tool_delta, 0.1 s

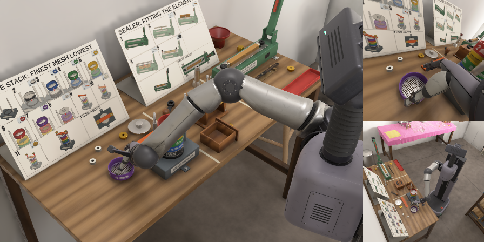R -174 999 969, -54 83 13, 23 0 97, 81, tips 13 -10 103, 20 90 104, 5 89 106, -9 34 55. Base. Camera 1054, 0 65 76, 100 -1 0

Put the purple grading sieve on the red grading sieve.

R492499523500500500500t500501500m500499500r500500499 B500500500
